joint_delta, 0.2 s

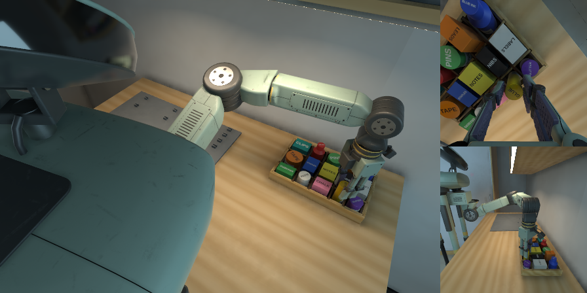R joints 5 110 88 92 69 91 -38, 546 -427 85, 0 0 -100, -86 -52 0, 35. Torso joints 568. Base. Camera 27 -252 677, 66 24 -71, 35 -94 0

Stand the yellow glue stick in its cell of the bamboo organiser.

R501513488487487516506500 B500500500
